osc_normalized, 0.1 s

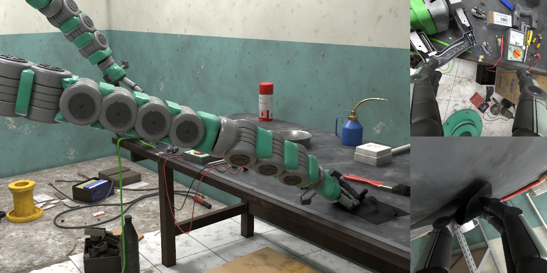R 990 -595 19, 83 -15 -54, 39 84 37, 0, tips 0 -9 146, 12 8 148, -12 6 147. L 807 247 192, 47 -25 -85, 12 -93 34, 126, tips 0 76 145, 12 -74 147, -12 -74 147. Camera -93 -1377 530, 58 77 -25, 80 -61 -1

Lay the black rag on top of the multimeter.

[0.003, 0.002, 0.006, 0.000, 0.000, 0.001, 1.00, 0.000, 0.013, -0.002, 0.000, 0.000, 0.000, 0.000, 0.000, 0.000, 0.000, 0.002, 0.000, 0.000, 0.000, 0.001, -1.00, 0.000, 0.000, 0.000, 0.000, 0.000, 0.000, 0.000, 0.000, 0.000]
